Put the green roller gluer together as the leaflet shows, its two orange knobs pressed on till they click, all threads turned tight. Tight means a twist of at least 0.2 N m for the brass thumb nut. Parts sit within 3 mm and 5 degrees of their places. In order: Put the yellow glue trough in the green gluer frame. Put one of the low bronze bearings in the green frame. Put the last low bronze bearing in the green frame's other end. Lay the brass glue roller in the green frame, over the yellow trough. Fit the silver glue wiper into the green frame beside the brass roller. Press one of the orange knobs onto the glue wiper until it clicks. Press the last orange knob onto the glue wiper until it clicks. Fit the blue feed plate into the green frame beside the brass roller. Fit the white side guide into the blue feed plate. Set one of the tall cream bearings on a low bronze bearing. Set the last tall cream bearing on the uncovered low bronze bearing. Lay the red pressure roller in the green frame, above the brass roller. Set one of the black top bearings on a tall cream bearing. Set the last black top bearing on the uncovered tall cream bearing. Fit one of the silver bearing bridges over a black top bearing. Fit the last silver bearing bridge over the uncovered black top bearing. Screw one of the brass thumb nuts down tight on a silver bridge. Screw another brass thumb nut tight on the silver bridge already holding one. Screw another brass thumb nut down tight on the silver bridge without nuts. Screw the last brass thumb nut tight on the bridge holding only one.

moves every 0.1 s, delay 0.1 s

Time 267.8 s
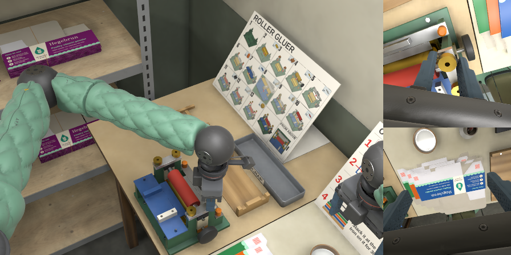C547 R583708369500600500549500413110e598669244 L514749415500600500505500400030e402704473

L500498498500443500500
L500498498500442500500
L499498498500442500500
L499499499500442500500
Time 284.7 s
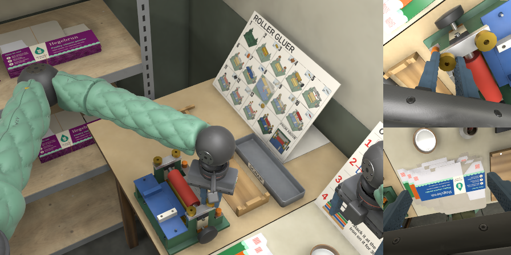C547 R583708369500600500549500413110e598669244 L514749415499600500407500538023e403702473

L499498499500558499500
L499498499500558500500
L499498499500559500500e505497500
L499498499500553500510
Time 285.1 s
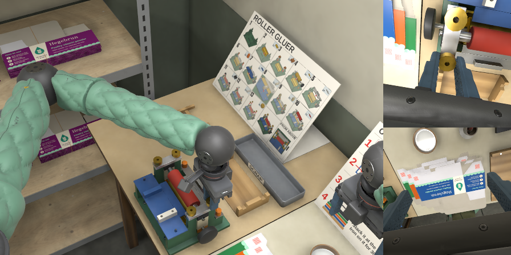C547 R583709369500600500549500413110e598669244 L514749415500600500466500594023e402702473

L499498499500535500508
L499498499500514500500
hold
L500498499500496500500
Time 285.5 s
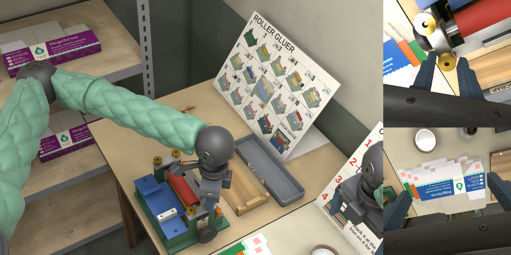C547 R583708369500600500549500413110e598669244 L514749415500600500517500599031e402701473

L500498499500476500500
L500498498501455500500
L500499498501444500500
L499499499500443500500e503501500
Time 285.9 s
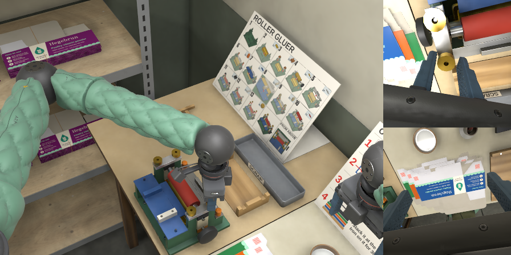C547 R583709369500600500549500413110e598669244 L514749415500600500484500599031e402701473

L499498499500442500500
L499497499500442500500
L500499498500443500500
L500499499500442500500
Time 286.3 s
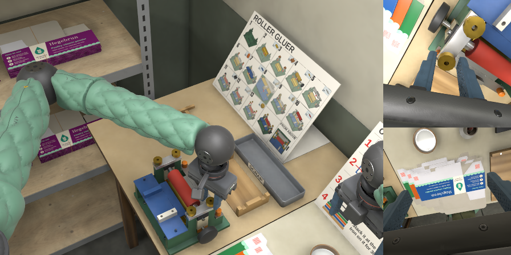C547 R583708369500600500549500413110e598669244 L514749415500600500416500555031e402702473

L500498499500442500500e506503499
L499498498500442500500
L499498498500443500500
L500499499500442500500e506503499
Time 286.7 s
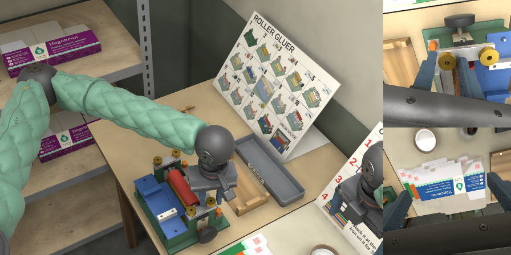C547 R583709369500600500549500413110e598669244 L514749415500600500403500475031e402703473

L500499499500443501500
L500498498500443500500
L499499498500442500500
L499498499500443500500e502502500
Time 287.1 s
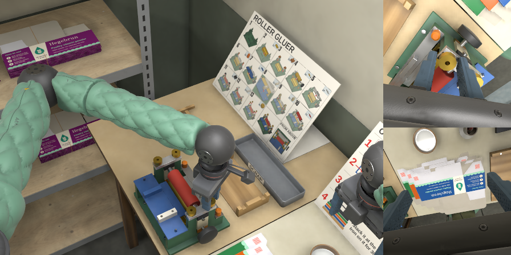C547 R583708369500600500549500413110e598669244 L514749415500600500455500411031e402704473

L500498499500443500500
L500498499500443500500
L500499498500443500500
L500498498500442500500e504503500
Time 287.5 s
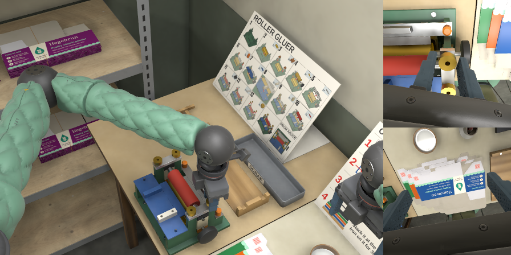C547 R583708369500600500549500413110e598669244 L514749415500600500535500406031e402704473

L499499498500442500500
L499498499500443500500
L499499499500443500500e505503499
L500498499500442500500
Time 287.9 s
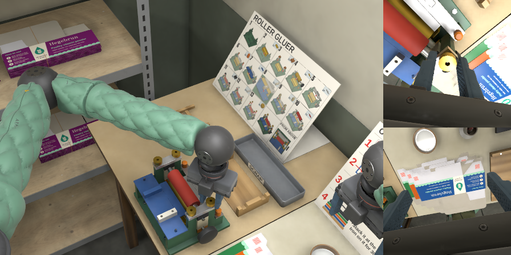C547 R583709369500600500549500413110e598669244 L514749415500600500593500464031e402705472

L500498499500442500500
L499498498500447500500
L499498499500467500500
L500499499500487500500
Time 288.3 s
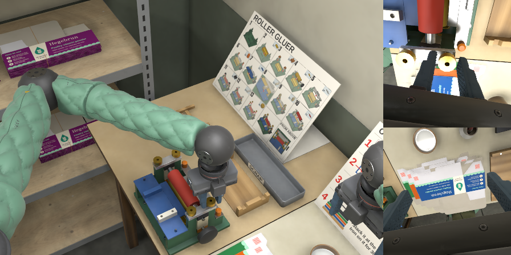C547 R583709369500600500549500413110e598669244 L514749415500600500590500544031e402706472

L500499499
L500498498500500500470
hold
hold
